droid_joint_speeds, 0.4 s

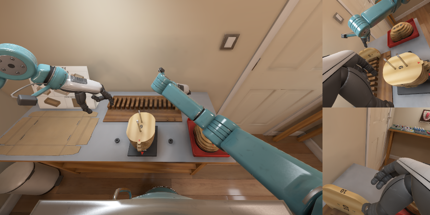R joints 57 -4 -50 68 -14 -110 135, 611 -106 201, 56 0 -83, 0 -100 0, 43, tips 15 18 124, 23 76 126, 6 76 125. L joints 76 72 -60 122 98 -67 -11, 403 234 312, 0 0 -100, -50 87 0, 43, tips 16 -7 125, 15 -87 126, 6 -43 74. Torso joints 368. Base. Head 0 49. Camera 127 0 621, 66 0 -75, 0 -100 0

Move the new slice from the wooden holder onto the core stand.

[0.06, 0.02, -0.13, -0.20, 0.15, 0.15, 0.14, 0.65, 0.000, 0.010, 0.003, 0.000, -0.015, 0.000, 0.000, -0.013, 0.002, 0.00, 0.00, 0.00, 0.00, 0.00, 0.00, 0.00, 0.55, 0.000, 0.000, 0.000, 0.000, 0.000, 0.000, 0.000, 0.000, 0.000, 0.000, 0.000, 0.000, 0.000, 0.00, 0.00]
